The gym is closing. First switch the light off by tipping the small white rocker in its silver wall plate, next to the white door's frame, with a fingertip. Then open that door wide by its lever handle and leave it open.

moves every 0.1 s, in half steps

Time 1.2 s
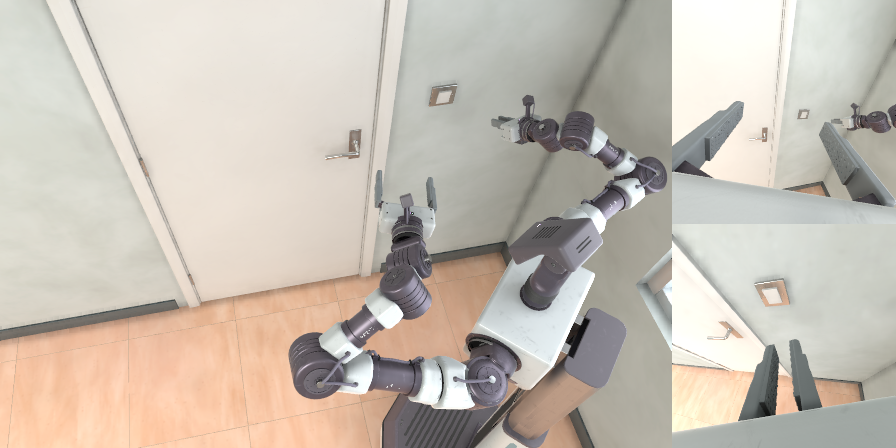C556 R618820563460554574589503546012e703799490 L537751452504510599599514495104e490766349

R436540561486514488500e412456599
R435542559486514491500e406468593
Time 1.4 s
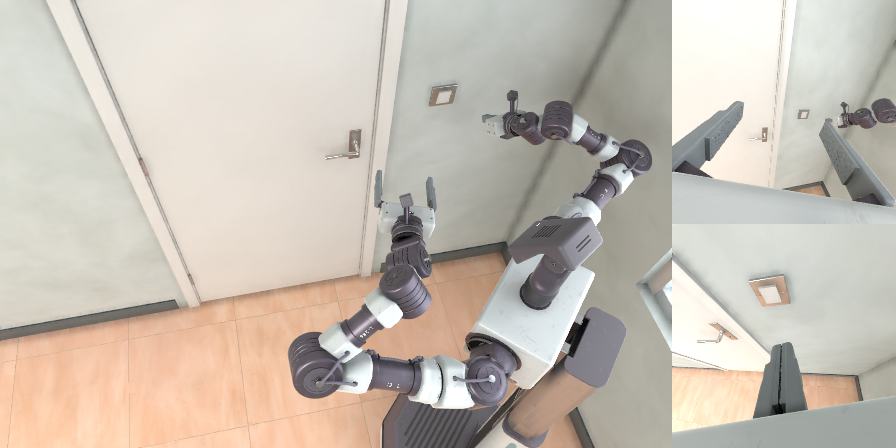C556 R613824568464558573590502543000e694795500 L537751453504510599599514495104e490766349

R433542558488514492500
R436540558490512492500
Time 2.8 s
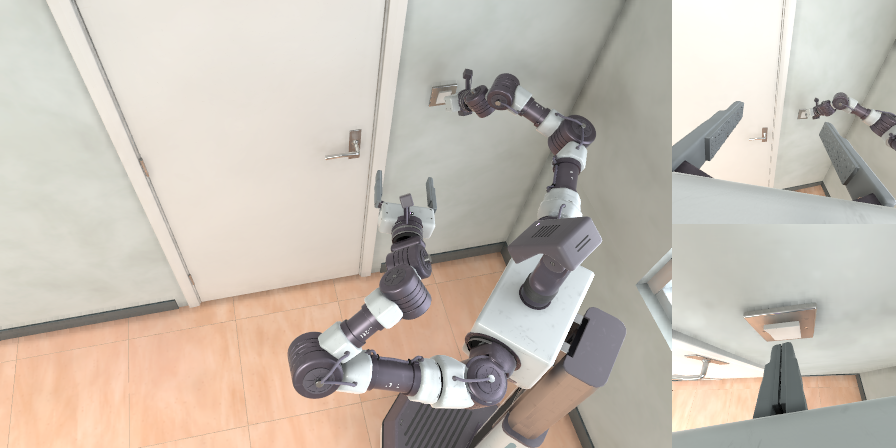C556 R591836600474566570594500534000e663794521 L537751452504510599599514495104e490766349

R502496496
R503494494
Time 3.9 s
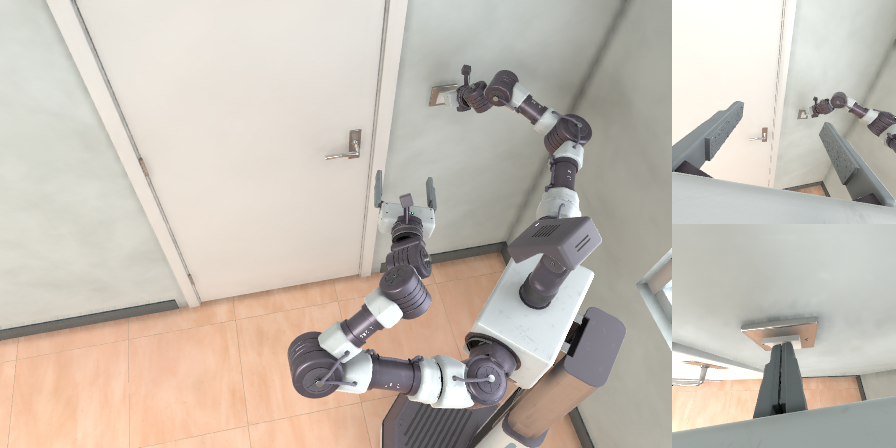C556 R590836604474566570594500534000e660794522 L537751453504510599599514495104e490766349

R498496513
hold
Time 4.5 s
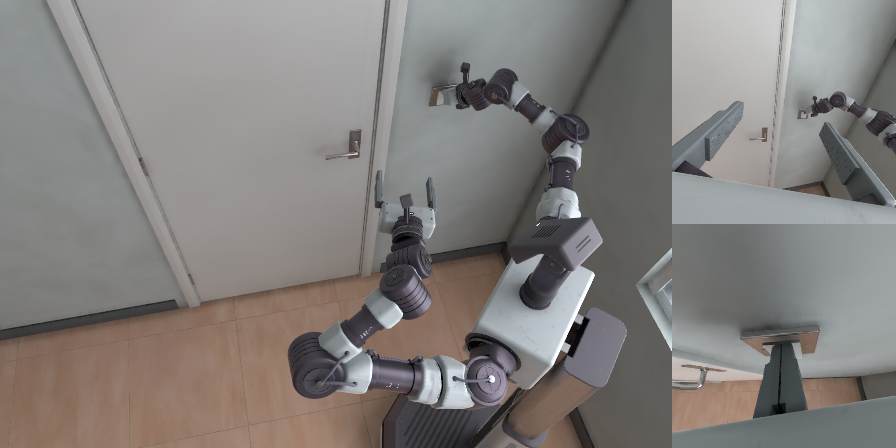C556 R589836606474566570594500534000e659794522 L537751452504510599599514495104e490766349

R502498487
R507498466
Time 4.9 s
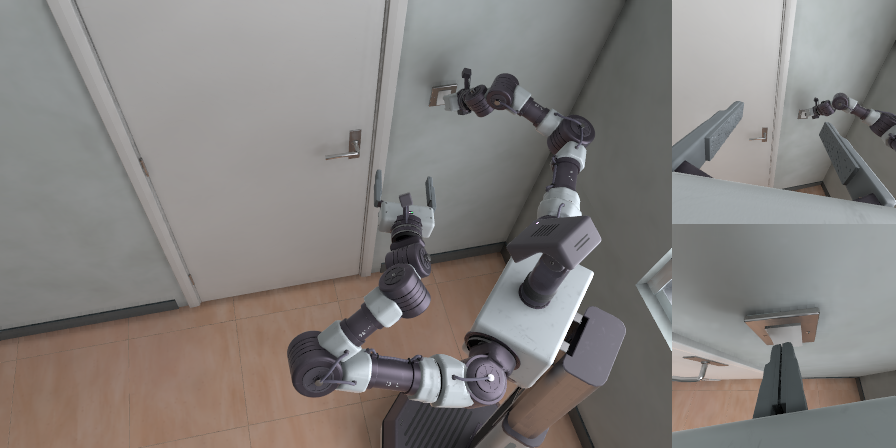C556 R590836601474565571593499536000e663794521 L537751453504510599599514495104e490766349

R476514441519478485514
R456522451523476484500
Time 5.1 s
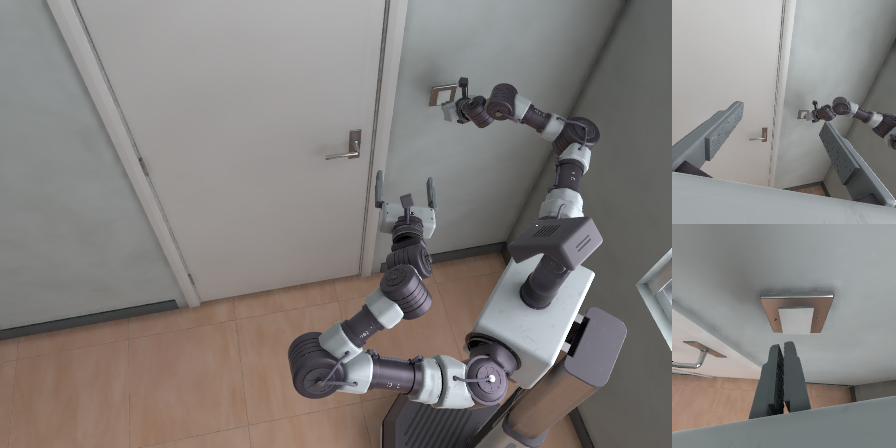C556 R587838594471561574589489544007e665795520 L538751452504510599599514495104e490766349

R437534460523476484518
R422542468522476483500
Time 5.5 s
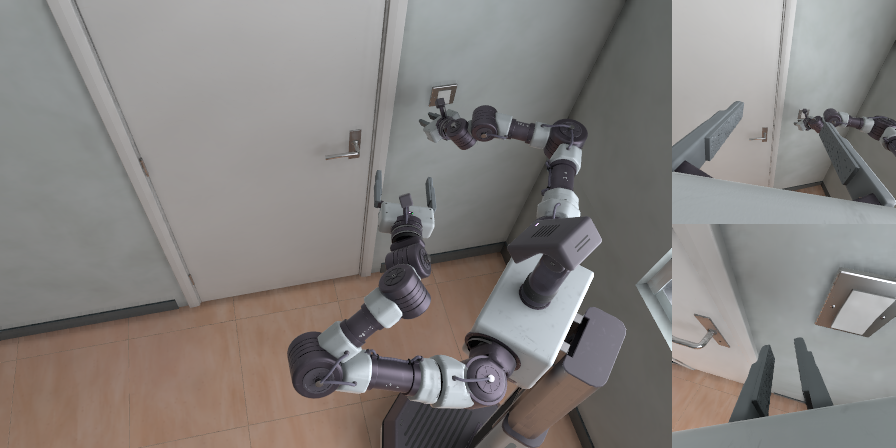C556 R573846588466553578579472554027e660799521 L537751453504510599599514495104e490766349

R430534477525474486511
R435530478525474486500
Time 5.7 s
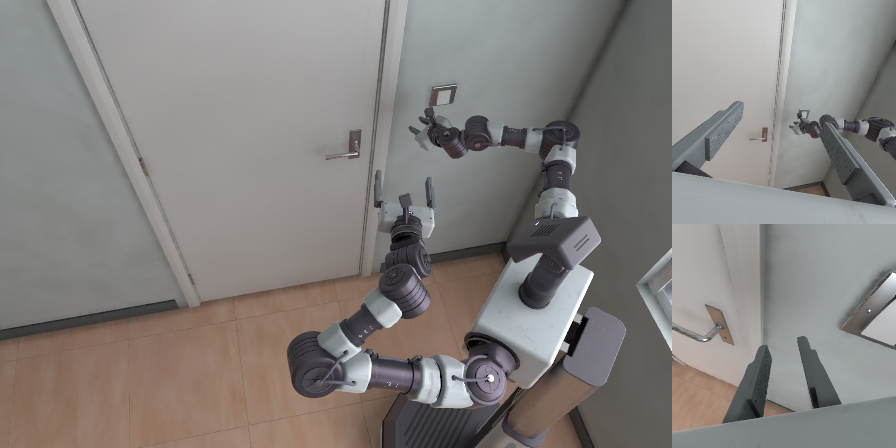C556 R563851586460547579570461559038e657801522 L537751453504510599599514495104e490766349

R436528480525474483511e463520509
R434528481525474483500
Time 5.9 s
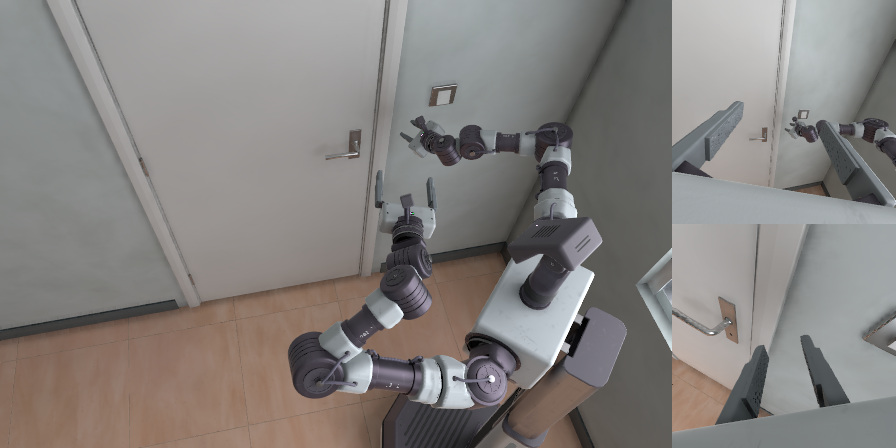C556 R557854584456543579562451561045e654804523 L537751452504510599599514495104e490766349

R432528481525474483500
R435532478523476484500
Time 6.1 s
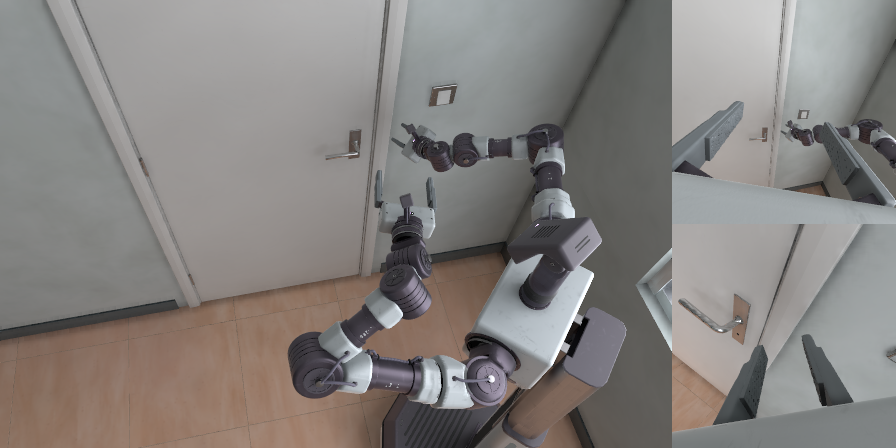C556 R550858582452539578553442562045e649806524 L537751452504510599599514495104e490766349

R435530478523476484500
R435528478526474484500
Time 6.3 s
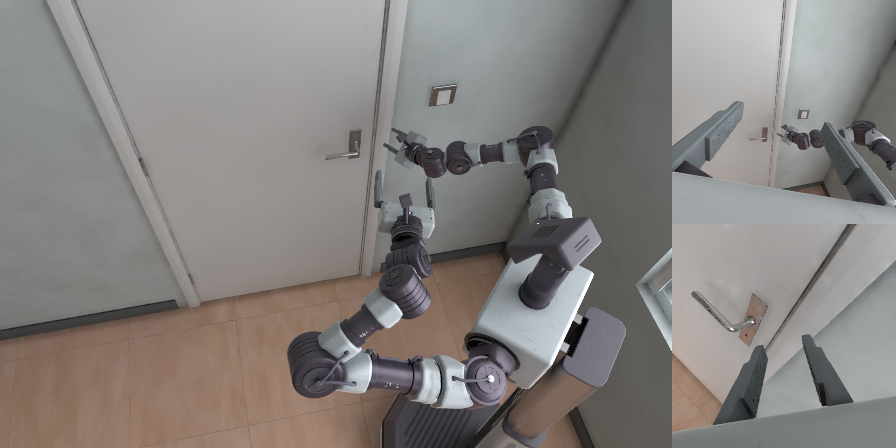C556 R542861580447536577544434561045e644809524 L537751453504510599599514495104e490766349

R436528480526474484500
R435532478525474483500
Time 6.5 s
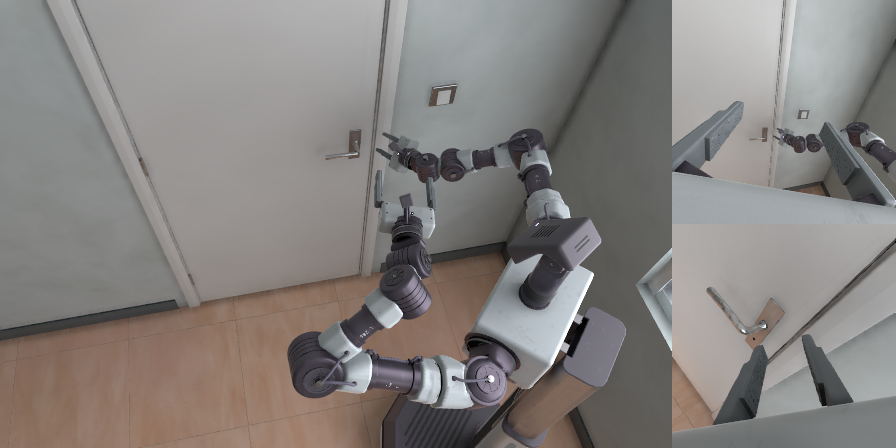C556 R536865579442532575534426558045e639812524 L537751452504510599599514495104e490766349

R429534478523476484500
R419538476523476484500
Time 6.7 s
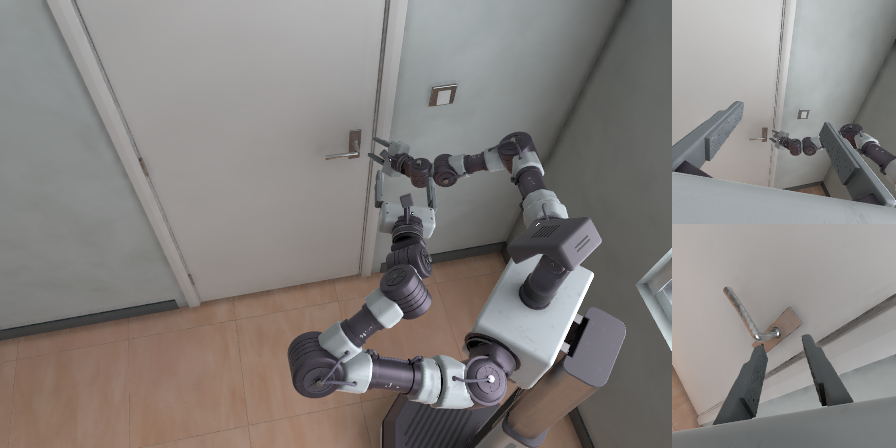C556 R528869577437529572524419554045e633815524 L537751452504510599599514495104e490766349

R415540477525474483500
R416540482525474483500
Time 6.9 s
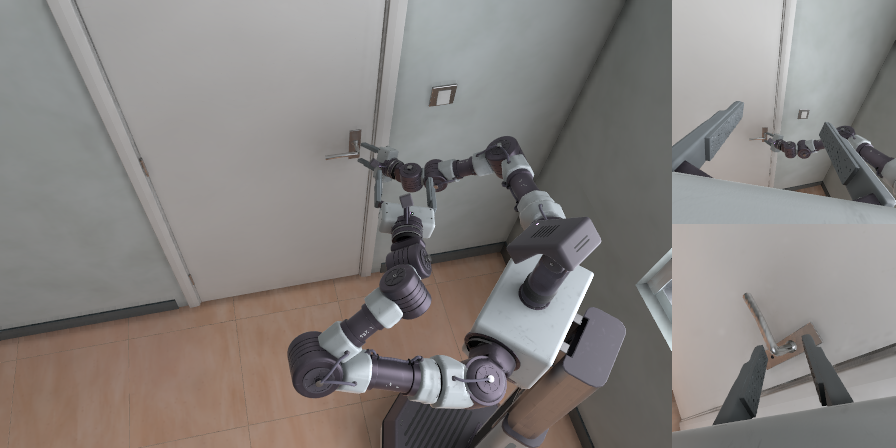C556 R518874575432527568514413548045e624818523 L537751452504510599599514495104e490766349

R424536491523476484500
R429530499523476484500
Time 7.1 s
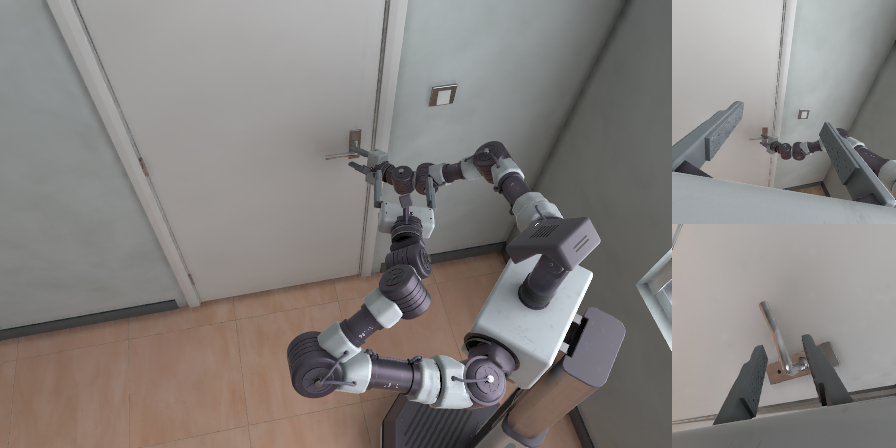C556 R510878574428525564505409541045e617822521 L537751452504510599599514495104e490766349

R436524510521478484500
R447518519516484488500
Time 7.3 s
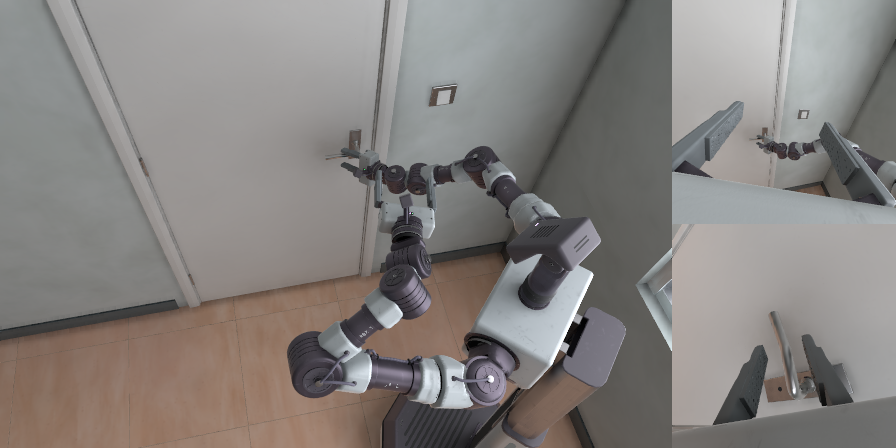C556 R505880575425525561498407536045e609824518 L537751452504510599599514495104e490765349

R458512522509490492488
R468510521
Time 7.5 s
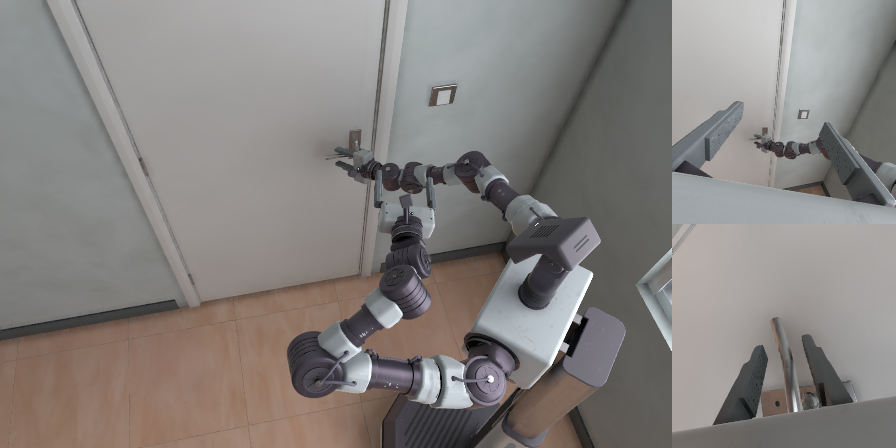C556 R499882578423525559493405531044e603826516 L537751452504510599599514495104e490765349

R481504515
R494502505
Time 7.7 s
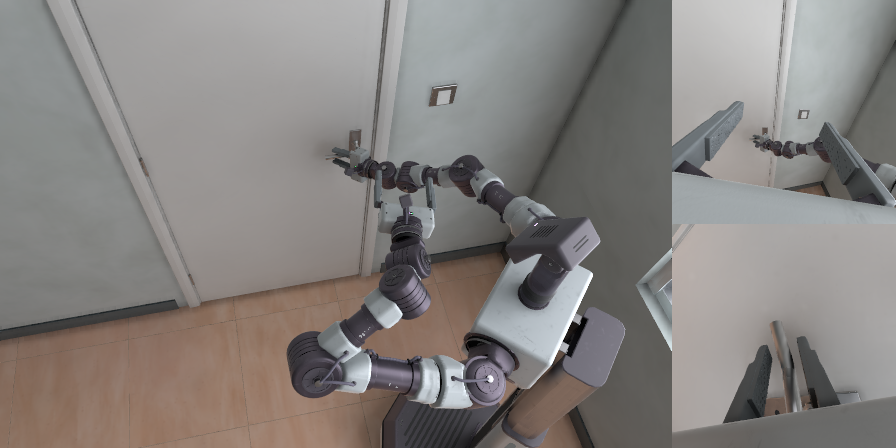C556 R497883580423525559493405532033e599828513 L537751452504510599599514495104e490765349

hold
hold
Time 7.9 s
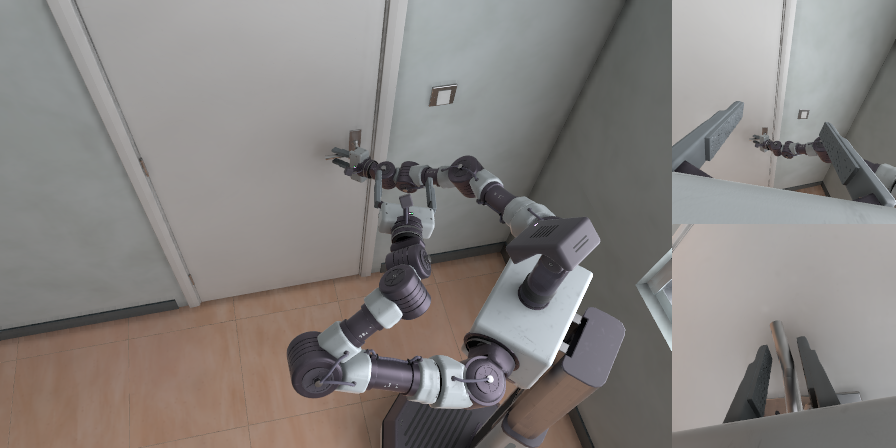C556 R497883580423525559493405532033e599828513 L537751452504510599599514495104e490765349

R504494499501500501466
hold
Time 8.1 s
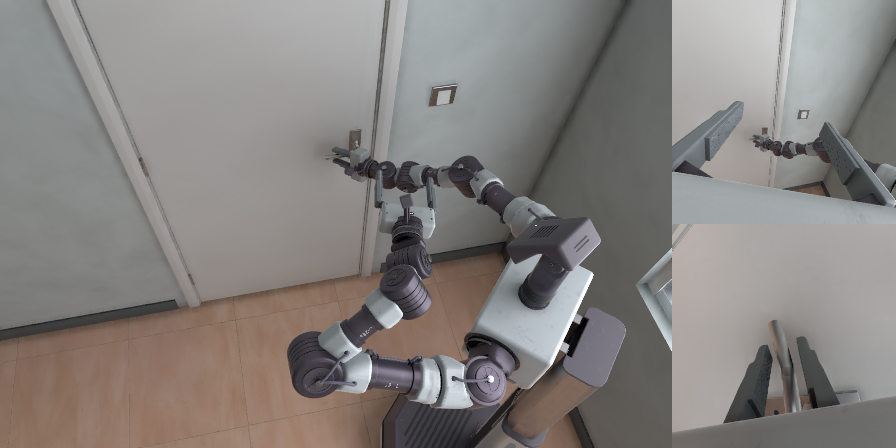C556 R497882580423524559494405531030e599829513 L537751452504510599599514495104e490765349

R502498496
hold
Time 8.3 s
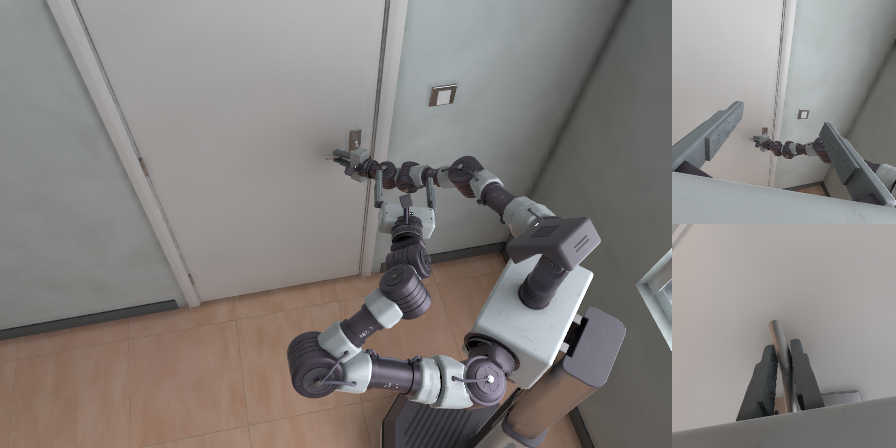C556 R497882580423524559494405531019e599829513 L537751452504510599599514495104e490765349

hold
hold
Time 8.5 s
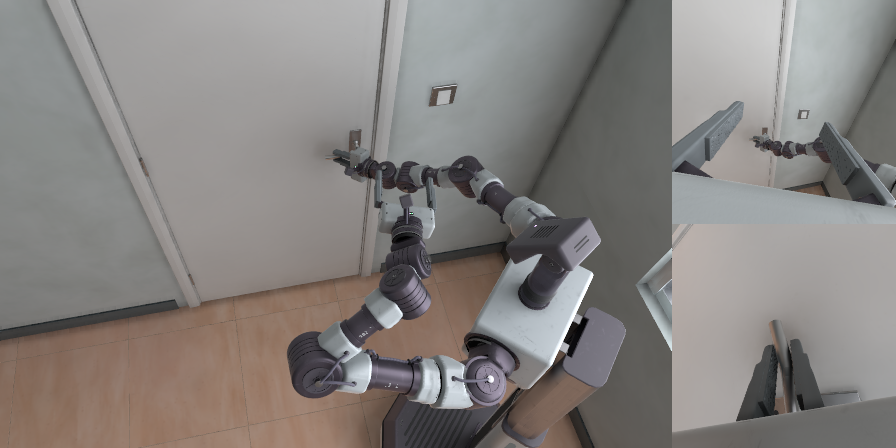C556 R497883580423525559493405531018e599829513 L537751452504510599599514495104e490765349

hold
hold
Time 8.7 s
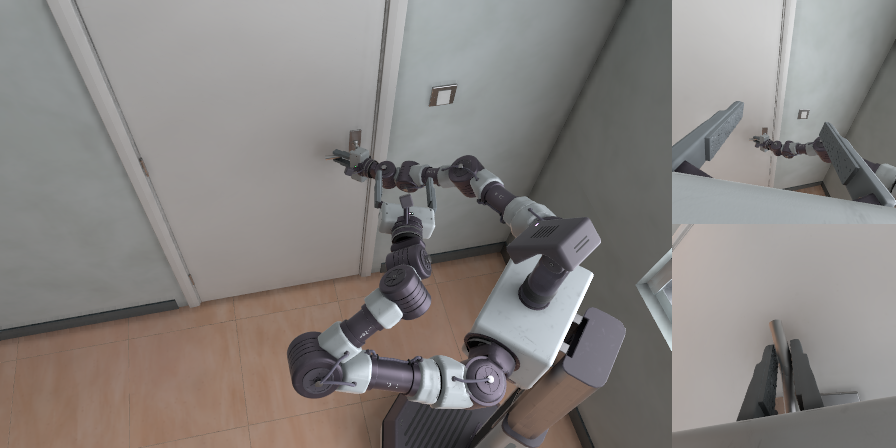C556 R497883580423526559492405531018e599828513 L537751452504510599599514495104e490765349

hold
hold
R503508497502502490500 L499506499
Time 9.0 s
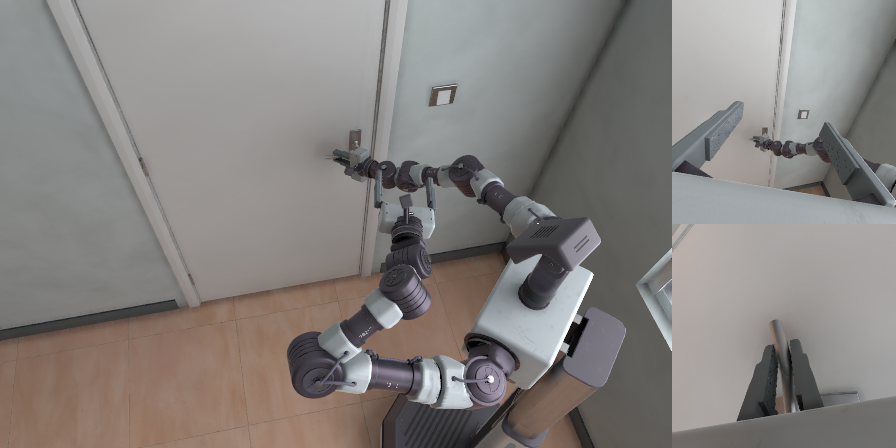C556 R497883580423526559492405531018e599828513 L537751452504510599599514495104e490766349

R504518499505502476500 L494512503500498497493
R507528499507502469500 L490520507499496496500
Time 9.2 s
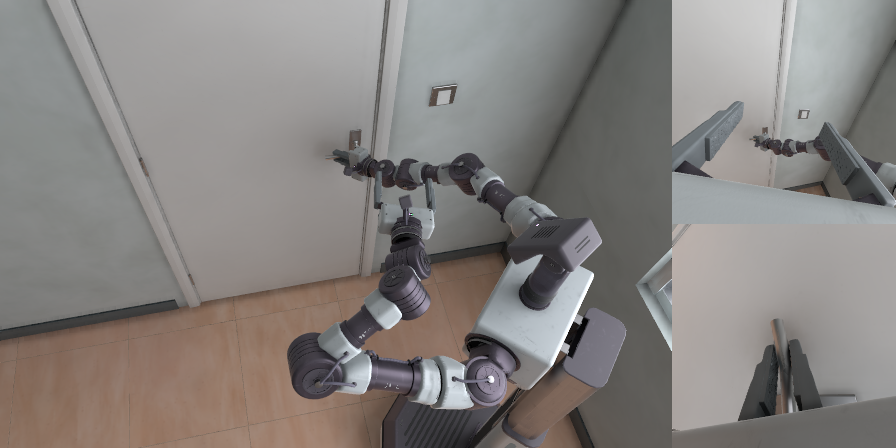C556 R497883580425530559485406529016e598826514 L537752452504510599599513495102e489767349

R509536498506500468500 L485528513499494496489
R511538501506500468500 L484536518497492494500
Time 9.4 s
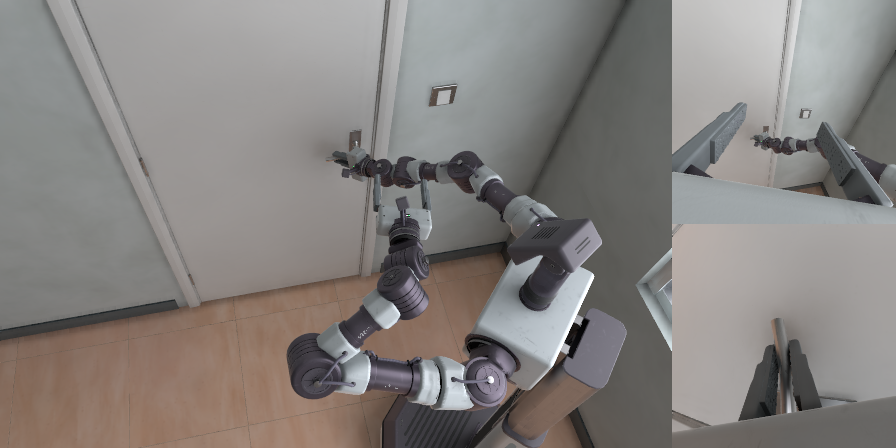C556 R497886580429537560474407527016e596823514 L535755454502510599599512497092e489768350

R514538501506500465500 L482542519498492491492
R517538501506502465500 L481542520498492491500
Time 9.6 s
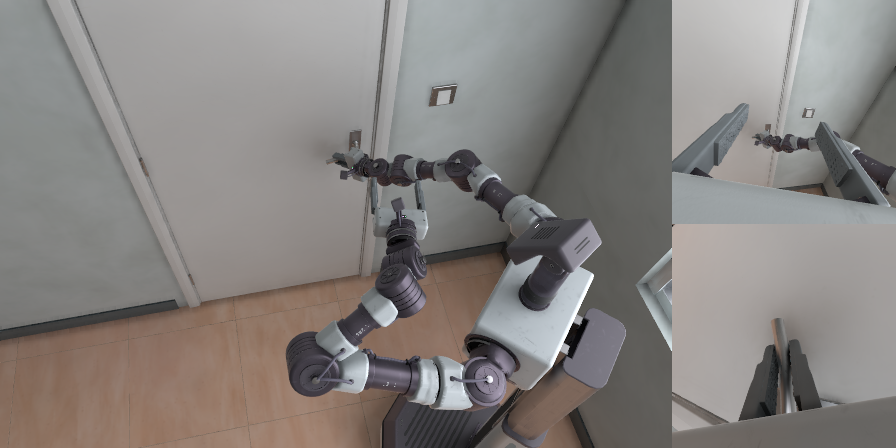C556 R498887580433542561466409525016e594822514 L533758455499511599600510499090e488770352

R518538502506502465500 L479544522498490491491
R521536502506500465500 L481544520498488491500
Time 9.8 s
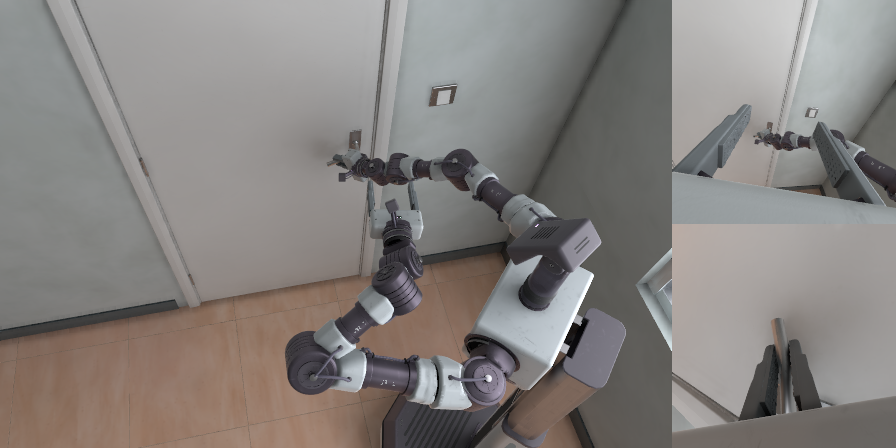C556 R499891580440549562453415522016e591820513 L530764458496512599600505503080e488773354

R524536503506500465500 L481544520496488490490
R527534503507500464500 L481544520496488490500
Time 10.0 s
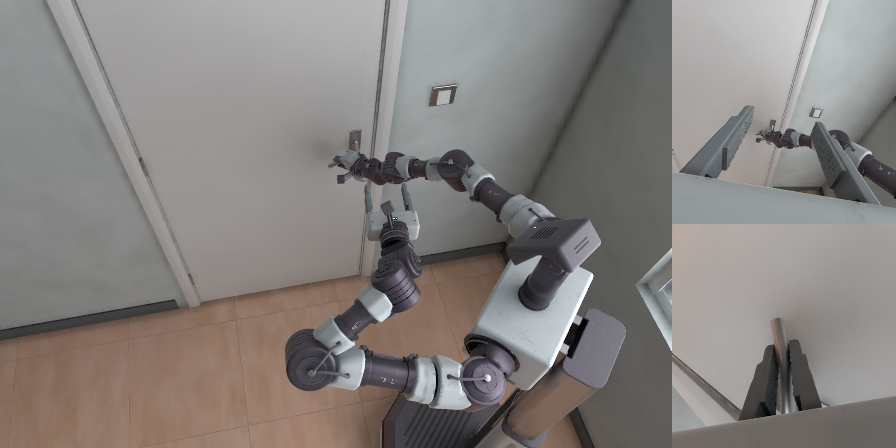C556 R500892581444553563446418521016e588819511 L528768459493513599600503507076e487775356

R528532501506502465500 L482544519496488490490
R525524488503504476500 L484546518495488488500
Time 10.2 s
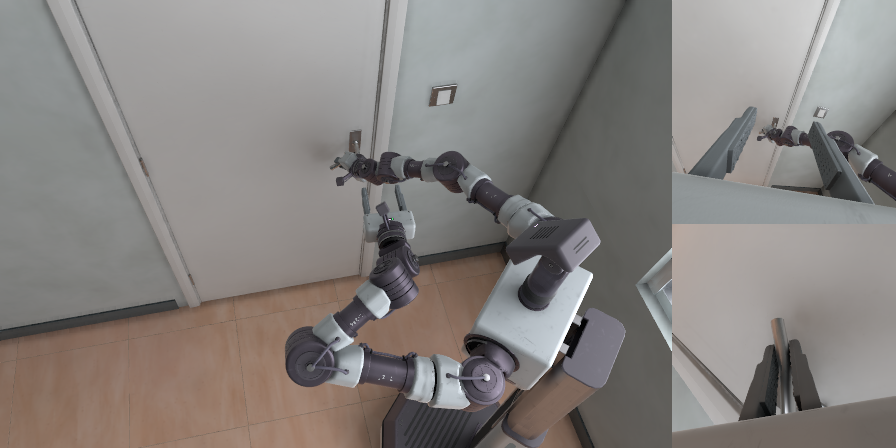C556 R501895581450558565437425519016e585819509 L526773461489514598599499511068e487777358

R521516470501506489500 L484544518495488488490
R518510449497510500500 L485544516495486488500e498512515
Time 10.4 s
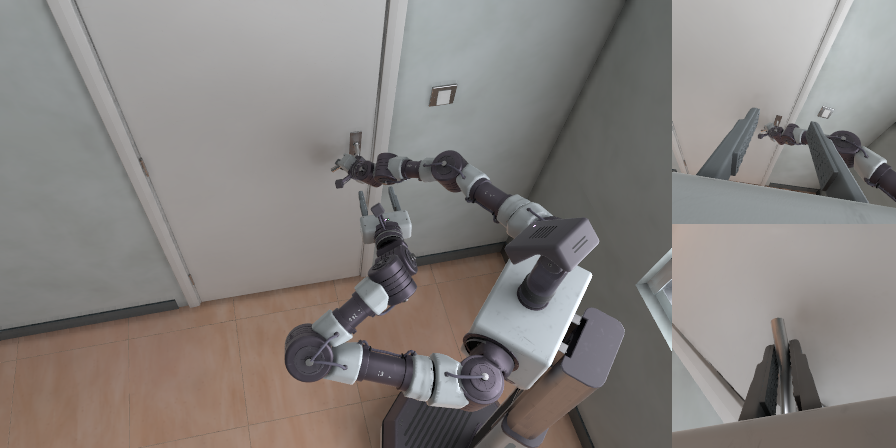C556 R503896578456560567433428519016e585817510 L523779464485517597598494516059e487778361

R516506434497510508500 L485544513496486490492e501500507
R510500418495512518500e512498508 L487544512496486490500e501508510
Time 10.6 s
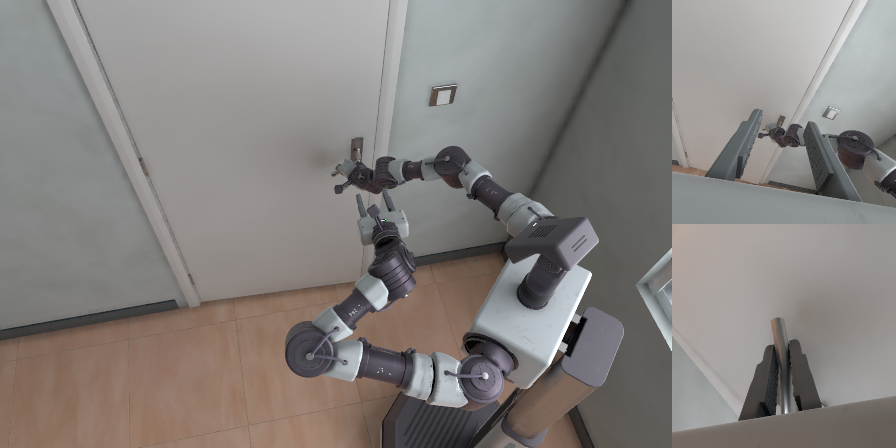C556 R503895572457559568436426522016e587815512 L520784466481519596597490521051e487777362

R503496405494516527500 L487546512496486490497e499518520
R498492399496516531500 L487546512495486488500e499520523
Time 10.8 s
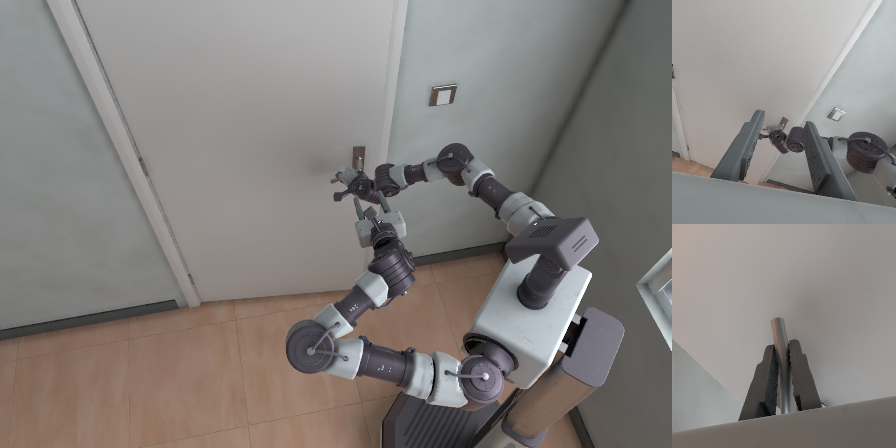C556 R503893562455555570445421527016e589814513 L518789467477521595596486526048e488778364

R494492398498516531500 L485546513496486487500e501514518
R491490398498516531500 L487548515496486487500
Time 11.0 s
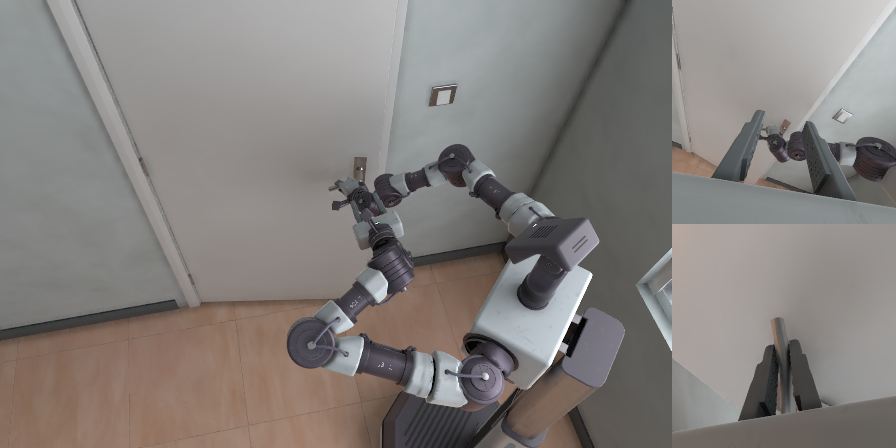C556 R501891551454550573456415531016e589816512 L516794469474524594593482531048e488778366

R488490397498516531500 L487548512496488490500
R485490397500516533500 L487548512496488490500e501516516
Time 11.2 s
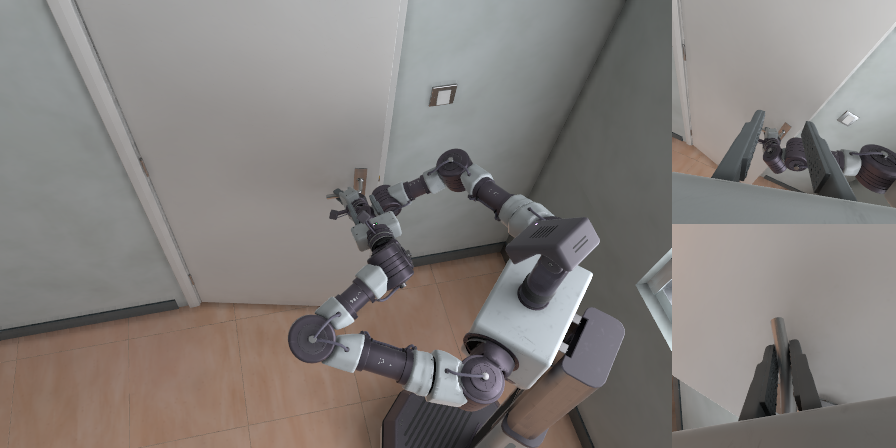C556 R500889543454547575464412532016e587820510 L515798470471526592592480534048e488780368

R481490396501516531500 L488548511495488488497e503504519
R478490396503518530500 L488548511495486488500e503508516
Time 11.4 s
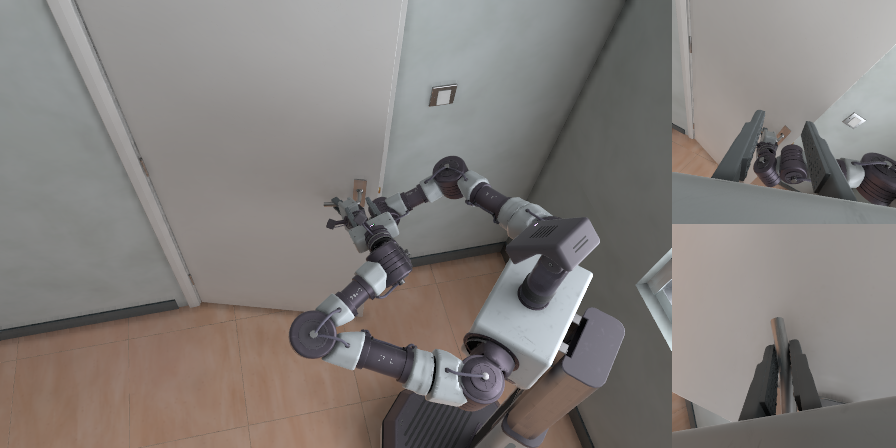C556 R498887531454540579479408534016e585824507 L513804472468529590589476539048e489780370

R474490394504518529500 L487550509495486488500
R473490395504518526500 L485550511496488490500
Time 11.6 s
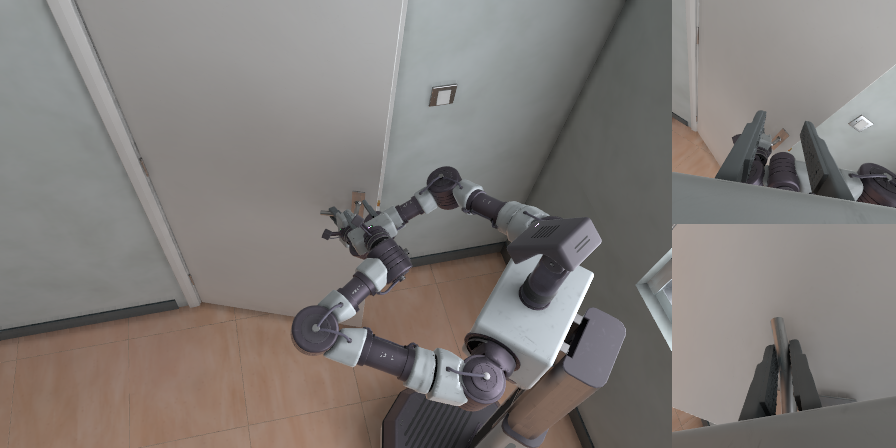C556 R495885520457535583490406534016e580829501 L511810473465532588586473544045e489780373

R470492398504516526500 L485548511496488490500
R469494409503514521500 L487544509496490490500
